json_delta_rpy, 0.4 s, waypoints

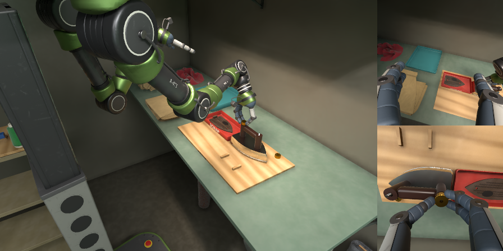R 647 -103 1043, 1 0 -100, 1 100 0, 17, tips 0 -17 145, 12 16 146, -12 18 147. L 550 224 1334, 82 0 -58, 0 -100 1, 126, tips 0 75 145, 12 -74 147, -12 -74 147. Base. Camera -109 -708 1646, 49 68 -55, 79 -61 -4

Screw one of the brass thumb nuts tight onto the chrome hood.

{"right": {"position": {"x": 2.2, "y": 0.0, "z": 0.6}, "rotation": {"roll": 0.1, "pitch": 0.2, "yaw": 38.0}, "grip": 0.19, "thumb": {"thumb_x": 0.0, "thumb_y": -4.1, "thumb_z": 0.1}, "index": {"index_x": 0.0, "index_y": 2.0, "index_z": -1.0}, "middle": {"middle_x": 0.0, "middle_y": 3.5, "middle_z": -0.7}}, "left": {"position": {"x": 0.0, "y": -0.2, "z": 0.1}, "rotation": {"roll": 0.0, "pitch": -0.1, "yaw": 0.0}}, "base": {"forward": 0.2, "left": 0.0, "turn_left": 0.0}}
